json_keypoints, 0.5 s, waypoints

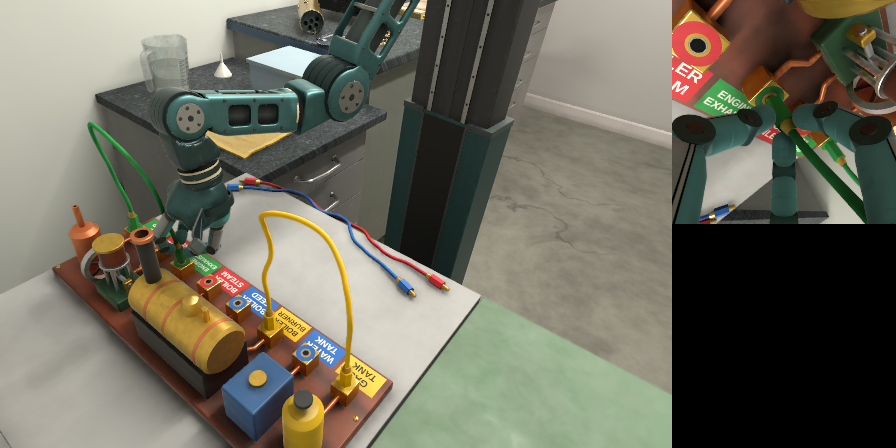R 557 -99 89, 20 -41 -89, 38 -81 45, 15, tips 0 -16 152, 14 8 152, -12 7 152. Base. Camera 806 468 581, -59 -53 -61, -69 72 5
{"arm": {"points": [533.4, -49.4, 196.3, 550.3, -84.6, 81.5, 563.4, -112.5, 97.2], "thumb": [0.0, -16.2, 152.2], "index": [14.3, 8.3, 152.5], "middle": [-12.1, 7.0, 152.4]}, "base": [0.0, 0.0, 0.000]}

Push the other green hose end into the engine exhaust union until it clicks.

{"arm": {"points": [533.3, -48.6, 195.2, 551.6, -86.6, 81.9, 562.5, -109.9, 95.2], "thumb": [0.0, -8.4, 152.3], "index": [12.7, 7.6, 152.4], "middle": [-13.1, 7.0, 152.4]}}
